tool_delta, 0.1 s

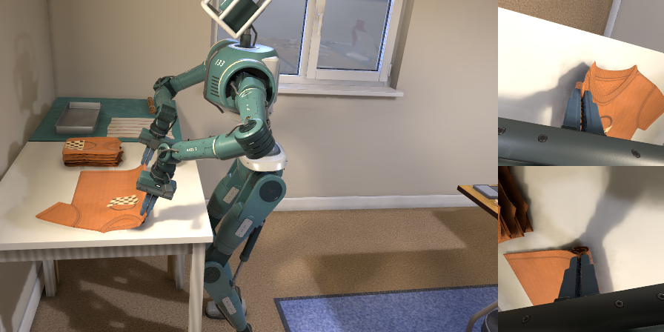R -342 702 1630, -36 93 -7, 91 37 17, 4. L -263 703 1248, -35 93 -6, -92 -36 -18, 4. Base. Camera 1526, 3 39 92, 100 -8 0

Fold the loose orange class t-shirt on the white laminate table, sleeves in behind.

R500513504504500500501 L500488503496500500496 B500500500
